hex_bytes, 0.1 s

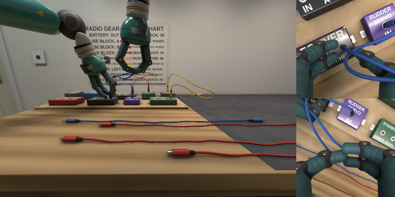R -48 -11 343, -12 97 22, 85 -1 52, 0, tips 0 -7 130, 12 3 131, -12 3 131. L -160 67 402, 27 91 31, 87 -10 -48, 22, tips 0 20 146, 12 -19 146, -12 -18 147. Base. Head 0 13. Camera 125, 0 22 98, 100 0 0

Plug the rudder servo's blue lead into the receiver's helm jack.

800800800800800800FFF8008008008008008008008008007F38007EA800800800D3B800800800800800800800800800800800800800800
